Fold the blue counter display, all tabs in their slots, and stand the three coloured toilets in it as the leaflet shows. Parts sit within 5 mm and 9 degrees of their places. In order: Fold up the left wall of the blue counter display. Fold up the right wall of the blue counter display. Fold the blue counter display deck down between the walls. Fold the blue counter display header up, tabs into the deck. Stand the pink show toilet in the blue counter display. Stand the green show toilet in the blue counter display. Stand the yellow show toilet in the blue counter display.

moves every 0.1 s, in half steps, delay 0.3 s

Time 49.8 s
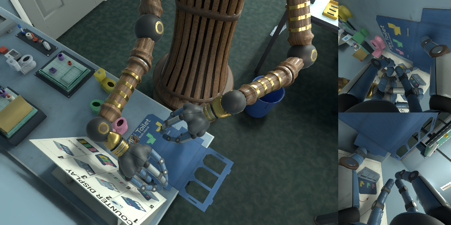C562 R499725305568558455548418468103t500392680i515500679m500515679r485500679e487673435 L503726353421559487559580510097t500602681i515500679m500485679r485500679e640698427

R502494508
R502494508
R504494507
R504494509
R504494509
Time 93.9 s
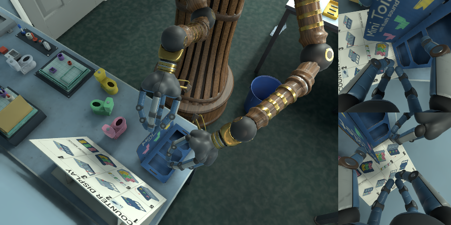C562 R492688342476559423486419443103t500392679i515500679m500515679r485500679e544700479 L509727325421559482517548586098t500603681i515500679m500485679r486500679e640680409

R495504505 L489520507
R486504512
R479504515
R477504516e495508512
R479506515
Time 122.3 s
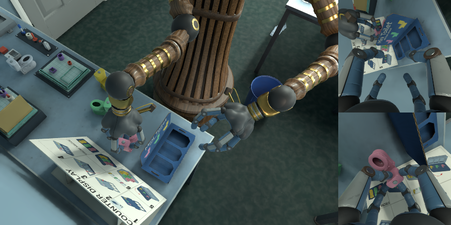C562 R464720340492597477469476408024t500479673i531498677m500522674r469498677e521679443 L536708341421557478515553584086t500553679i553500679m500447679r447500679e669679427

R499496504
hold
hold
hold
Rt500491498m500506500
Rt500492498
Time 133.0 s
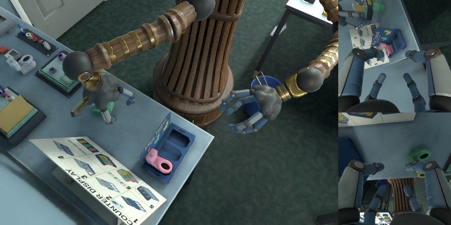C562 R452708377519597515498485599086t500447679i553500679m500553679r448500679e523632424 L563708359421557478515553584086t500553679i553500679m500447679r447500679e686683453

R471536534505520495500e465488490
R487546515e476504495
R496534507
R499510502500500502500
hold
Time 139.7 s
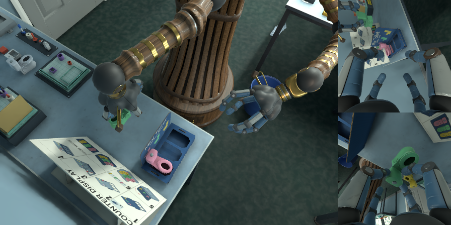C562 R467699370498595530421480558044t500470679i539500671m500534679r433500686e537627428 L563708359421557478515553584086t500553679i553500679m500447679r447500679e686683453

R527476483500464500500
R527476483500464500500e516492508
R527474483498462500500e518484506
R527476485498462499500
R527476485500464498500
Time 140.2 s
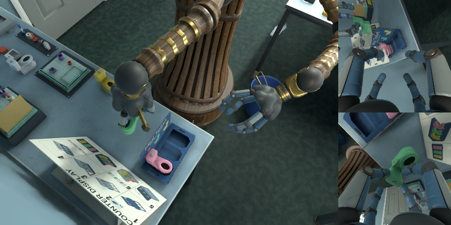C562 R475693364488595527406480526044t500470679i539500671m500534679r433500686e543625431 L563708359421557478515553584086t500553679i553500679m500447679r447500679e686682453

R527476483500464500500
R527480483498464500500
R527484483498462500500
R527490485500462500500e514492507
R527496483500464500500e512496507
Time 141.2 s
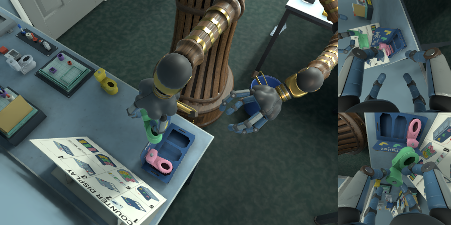C562 R490685352474596512412482457044t500470679i539500671m500534679r433500686e555621438 L563708359421557478515553584086t500553679i553500679m500447679r447500679e686683453

R525512484500464500500
R523536486498466499500e507516504
R521560487498470499500e506526507
R514582490500474500500e499540506
R511596495500480500500e495550505
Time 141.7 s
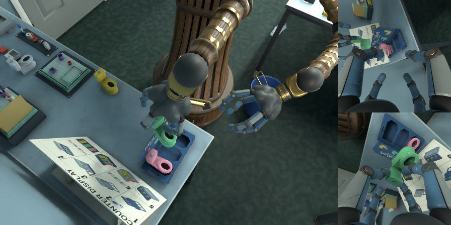C562 R497688347472596502432482429044t500470679i539500671m500534679r433500686e560624441 L563708359421557478515553584086t500553679i553500679m500447679r447500679e686683453

R504592499498488499500
R497582505498494499500
R492568508
R492554508
R493528506e491512496
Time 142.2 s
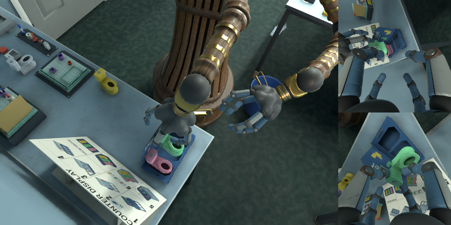C562 R501712344472596497447482417044t500470679i539500671m500534679r433500686e559636443 L563708359421557478515553584086t500553679i553500679m500447679r447500679e686682453

hold
hold
R499498504
hold
hold
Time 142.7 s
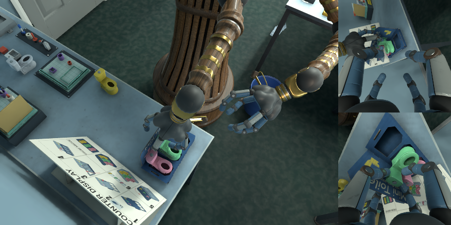C562 R499721345472596497447482417044t500470679i539500671m500534679r433500686e558640444 L563708359421557478515553584086t500553679i553500679m500447679r447500679e686683453

R499500502
R497504505
R497510505
R499516504500502500500
R501520506500508500500
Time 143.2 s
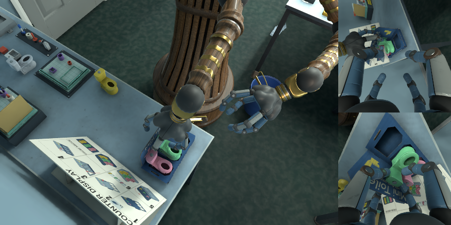C562 R499723345472596497447482417044t500470679i539500671m500534679r433500686e558641444 L563708359421557478515553584086t500553679i553500679m500447679r447500679e686683453

R504520509500512500500
R504520509500512500500
R504518509500510500500
hold
R501500504
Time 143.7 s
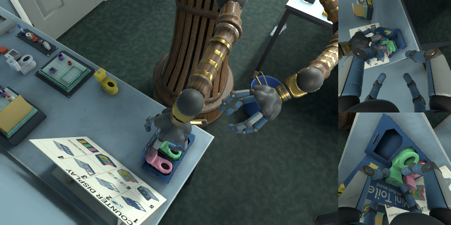C562 R500728346472596499441482421044t500470679i539500671m500534679r433500686e557644444 L563708359421557478515553584086t500553679i553500679m500447679r447500679e686683453

hold
hold
Rt500496498i499500502m500499500r494500497
Rt500492497
Rt500492497i499500502
Rt500492497i501500503r496500498
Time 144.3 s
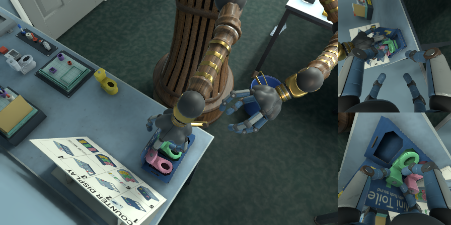C562 R500729347472596500439482423045t500469679i539500672m500534679r432500685e557645444 L563708359421557478515553584086t500553679i553500679m500447679r447500679e686683453

Rt500491501i502500503m500501500r499500498
Rt500495503i503500503m500501500r501500498
Rt500499503i504500503m500501500r503500498
Rt500502502i504500503m500499500r504500499
Ri503500502m500499500r504500498
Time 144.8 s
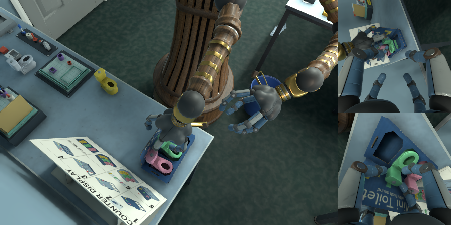C562 R500729347472596500439482423058t500456677i541500676m500534679r427500681e557645444 L563708359421557478515553584086t500553679i553500679m500447679r447500679e686683453

hold
Rr502500499
hold
Rt500494500i503500500m500514500r520500500 L504498501
R496490499t500489500i508500500m500519500r515500500 L535498491e512488505
R495480495 L569498481e520484516
R493480489t500495500 L587498475e521486520
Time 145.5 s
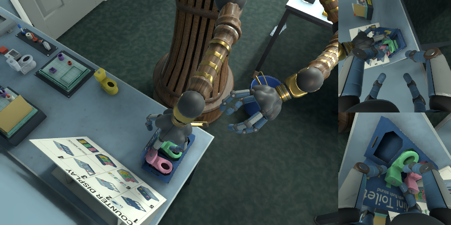C562 R500729347472596500439482423056t500458679i545500679m500534679r433500679e557645444 L563708359421557478515553584086t500553679i553500679m500447679r447500679e686682453

R491488488 L581498476
R489494488 L546498487
R490498492 L512498497
R493498498
R498488500m501502500
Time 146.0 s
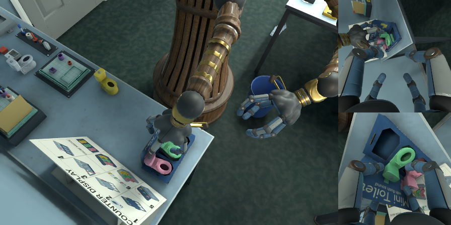C562 R499726344472596500439482423085t500447679i552500679m500552679r447500679e554643441 L582708353421557478515553584086t500553679i553500679m500447679r447500679e691679458

R504456499e500474492
R508422498e506456492
R505406503e512452497
R493408514e513460501
R468424539e521468511
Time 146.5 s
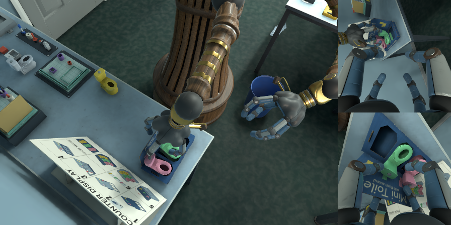C562 R499720342472596500439482423086t500447679i552500679m500553679r447500679e555637440 L582708353421557478515553584086t500553679i553500679m500447679r447500679e691679458

R449448562e527480518
R437478579500500502500e528498522
R432496584e524508521
R428508585e516514517
R428510585e512516514
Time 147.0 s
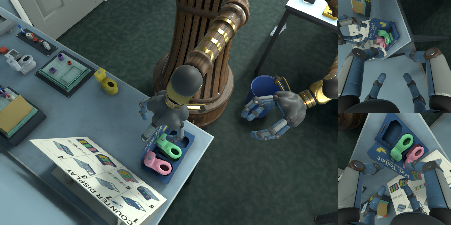C562 R492700352472596499439482423086t500447679i552500679m500553679r447500679e563630445 L582708353421557478515553584086t500553679i553500679m500447679r447500679e691679458

R426512586e509516512
R429514587501500504500e504516507
R429514587
R428514585
R428514585e491520496
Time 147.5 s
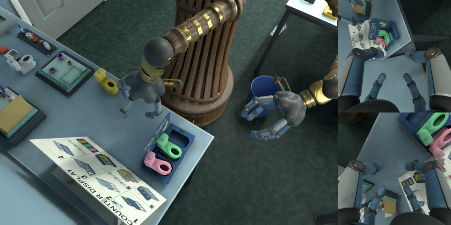C562 R471703377471596498440480422086t500447679i552500679m500553679r447500679e567633450 L582708353421557478515553584086t500553679i553500679m500447679r447500679e691679458

R430512585e488514493
R430512585e487514491
R428512585500500502500e480516486
R428512585e475520483
R430514585500500502500e471524482
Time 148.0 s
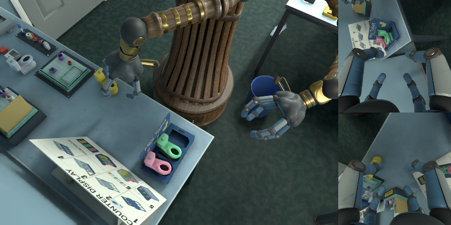C562 R454706398470596498440480422086t500447679i552500679m500553679r447500679e565637448 L582708353421557478515553584086t500553679i553500679m500447679r447500679e691679458

R434516582e471524482
R440520574e467526481
R459536551e475534492
R479550526e490534502
R494534510500500502500
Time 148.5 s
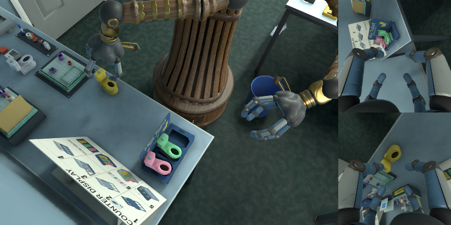C562 R433711422469595498441479422086t500447679i552500679m500553679r447500679e557643443 L582708353421557478515553584086t500553679i553500679m500447679r447500679e691679458

R499510504
hold
hold
Lt500514500i493500501m500508501r508500501
Lt500523502i494500502m500506502r506500502
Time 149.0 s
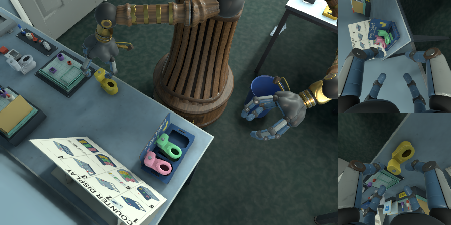C562 R431718426469595498441479422086t500447679i552500679m500553679r447500679e555648444 L582708353421557478515553584086t500553679i553500679m500447679r447500679e691679458

Lt500523501i494500502m500506502r506500502
Lt500515501i494500502m500506502r506500502
Lt500511500i494500501m500506501r506500501
Lt500508501i494500501m500506501r506500501
Lt500507501i494500501m500506501r506500501
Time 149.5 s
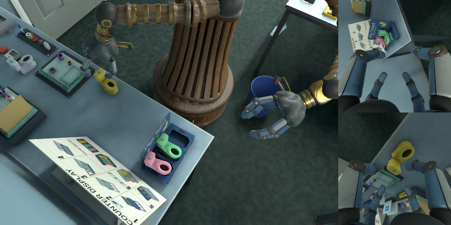C562 R431718426468595498441479422086t500447679i552500679m500553679r447500679e555648444 L582708353421557478515553584102t500575680i547500681m500453681r453500681e691679458

Lt500506501i494500501m500506501r506500501
Lt500507501i494500501m500506501r506500501
Lt500507500i494500501m500506501r506500501
Lt500508500i494500501m500506501r506500501
Lt500508499i494500500m500507500r507500500
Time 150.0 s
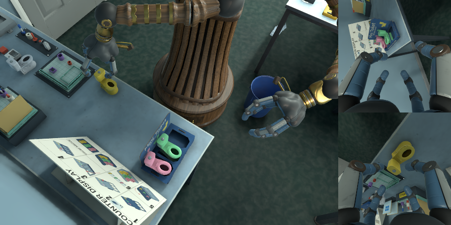C562 R431718425469595498441479422086t500447679i552500679m500553679r447500679e555648444 L582708353421557478515553584106t500588682i539500682m500462683r462500683e691679458

L492498502t500507500i492500500m500509499r509500499
L459496491495504497500t500507499i491500498m500510497r510500497
L421494480491506496500t500507499i490500498m500511497r511500497e472494437
L402494477490508494500t500508499i489500497m500511497r511500497e465492424
L402494477488508495500t500507498i490500496m500509497r509500497e459492424
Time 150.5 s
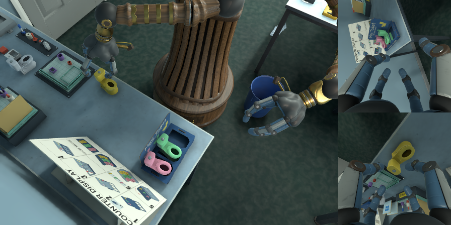C562 R431718426468595498441479422086t500447679i552500679m500553679r447500679e555648444 L580708353421557478515553583108t500600681i530500683m500472683r472500683e689679455

L402492477488506495500t500507498i493500497e455492426
L404492476489506497500t500508498e451492427
L402494479489506497500t500506498
L402494479488506495500
L402494479488506495500
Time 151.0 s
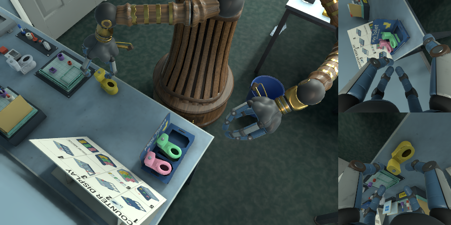C562 R431718425468595498441479422086t500447679i552500679m500553679r447500679e555648444 L554707345422559479524560577107t500611679i516500679m500485679r485500679e678676434

L402492477489506497500e436484433
L404494478489506497500e434480434
L405496480488506495500e430484439
L407496480488506495500e427486444
L411498482489506497500e429486452
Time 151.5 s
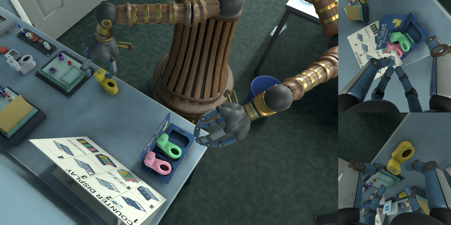C562 R431718425468595498441479422086t500447679i552500679m500553679r447500679e555647444 L525706338423560479533566568111t500616677i515500679m500485679r485500679e662672416

L426510491491504498500e438494466
L442518500494502499500
L461528508496502499500
L472532513
L486520512
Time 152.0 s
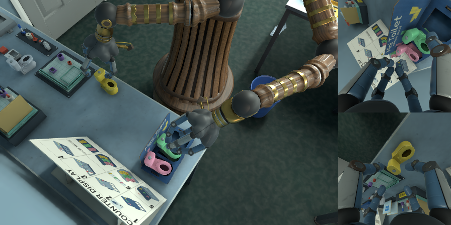C562 R431718425468595498441479422086t500447679i552500679m500553679r447500679e555647444 L503709334424561479539569561111t500616677i515500679m500485679r485500679e645670405

R499500502 L496506507
hold
hold
L496508501
L494520499
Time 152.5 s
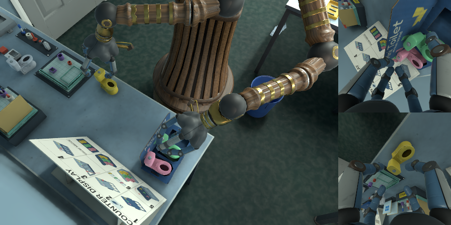C562 R431718426468595498441479422086t500447679i552500679m500553679r447500679e555647444 L500713335424561478539570560111t500616677i515500679m500485679r485500679e642673405

L491524498
L493520498
L495510497
L495502495
L495498495e489492490
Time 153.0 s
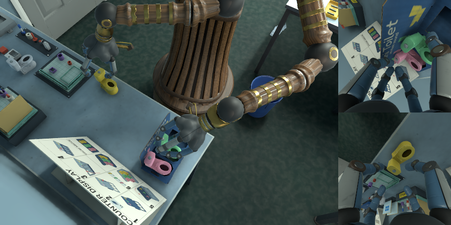C562 R431718425469595498441479422086t500447679i552500679m500553679r447500679e555647444 L499718334424561478539570560111t500616677i515500679m500485679r485500679e640675406

L493498496e489490490
L493498496
L495498495
L497498497
hold
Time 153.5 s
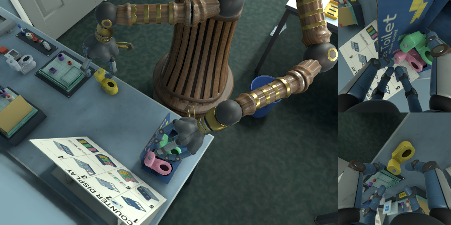C562 R431718425468595498441479422086t500447679i552500679m500553679r447500679e555647444 L497719332424561479539570560111t500616677i515500679m500485679r485500679e638673404

L502496508
L505490513
L502472516492510494500
L499458513485520487500
L498458492480524484500
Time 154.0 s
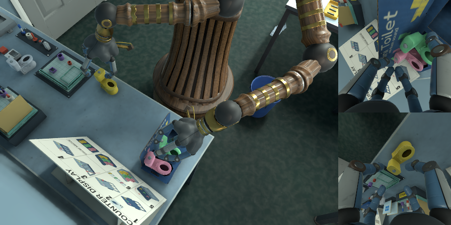C562 R431718425469595498441479422086t500447679i552500679m500553679r447500679e555647444 L498718332424561478539570560111t500616677i515500679m500485679r485500679e639673405

L497470472482524484500
L482482459482526486500e455448459
L463490458482526486500
L448496457482526486500
L441500459482526486500
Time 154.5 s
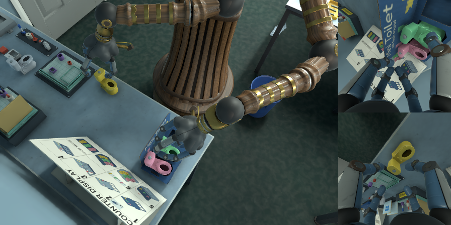C562 R431718426468595498441479422086t500447679i552500679m500553679r447500679e555648444 L496710328428568484559572537111t500616677i515500679m500485679r485500679e635661396

L439502461483526488500
L442502463483526488500
L447506470483522488500
L450506479485518489500e408474494
L458506498e436484497
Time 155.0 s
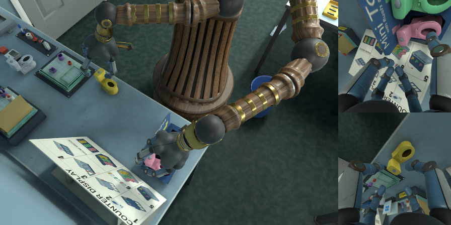C562 R431718425468595498441479422086t500447679i552500679m500553679r447500679e556647444 L481711316434574491574567508111t500616677i515500679m500485679r485500679e609652389

L465504517e463496501
L469506526
L471506526498500500500
L481504517
hold
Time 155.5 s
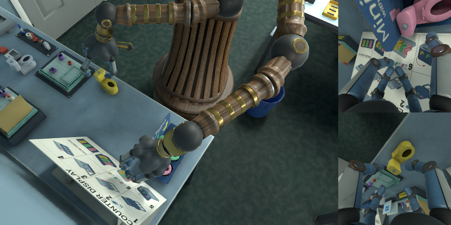C562 R431718426468595498441479422086t500447679i552500679m500553679r447500679e556647444 L470713316436577491577564497111t500616677i515500679m500485679r485500679e596649388

hold
hold
hold
hold
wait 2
L498510507
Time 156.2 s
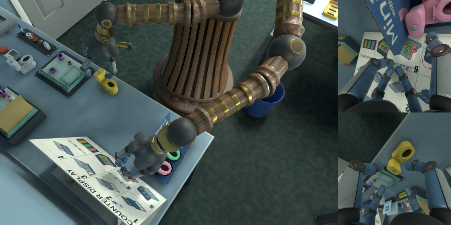C562 R431718426469595498441479422086t500447679i552500679m500553679r447500679e556647444 L468714318436576491577564497111t500616677i515500679m500485679r485500679e595649388

L496522509
L494528510
L494526508
L498516509
L502504510
L505498511
L507498511
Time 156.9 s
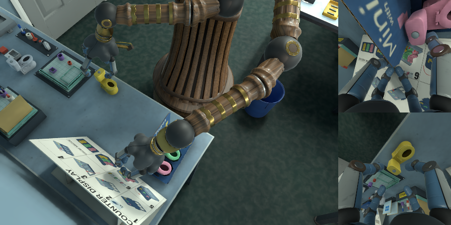C562 R431718425469595498441479422086t500447679i552500679m500553679r447500679e556647444 L466720319436576491577564497111t500616677i515500679m500485679r485500679e593653390

L505498511
L502498510
Lt500501500
Lt500503499
L498496500t500502499
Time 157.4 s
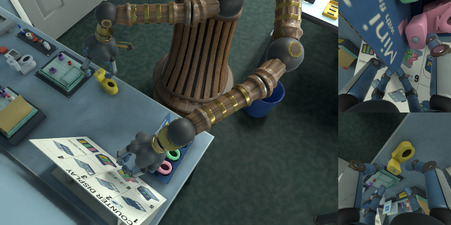C562 R431718426469595498441479422086t500447679i552500679m500553679r447500679e556647444 L468720321436576491577564497111t500616677i515500679m500485679r485500679e596654390

L497490497t500499500
L502468489e488476493
L507450486
L506460490
hold
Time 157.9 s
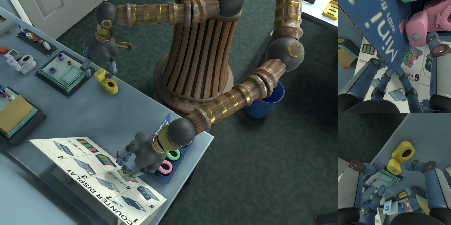C562 R431718425469595498441479422086t500447679i552500679m500553679r447500679e556647444 L468718320436576491577564497111t500616677i515500679m500485679r485500679e596652389

hold
hold
hold
R499516504500502500500t500503500i497500500m500497500r503500500 L535486491
R497534505t500509500i491500500m500492500r509500500 L569476481
R499536504t500512500i488500500m500488500r512500500 L589474485e567496496
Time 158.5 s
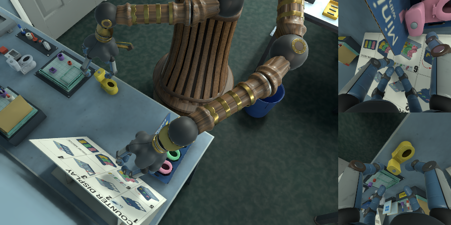C562 R431718425469595498441479422086t500447679i552500679m500553679r447500679e556647444 L468713318436576491577564497111t500616677i515500679m500485679r485500679e596649388

R501532504t500512500i488500500m500488500r512500500 L592476498
R499530502t500512500i487500500m500488500r513500500 L597476509
R499526502t500512500i487500500m500488500r513500500 L599478519e589504509
R499514502t500508500i488500500m500488500r512500500 L600478521e590500515
Rt500506500i494500500m500494500r506500500 L600478521e585504520
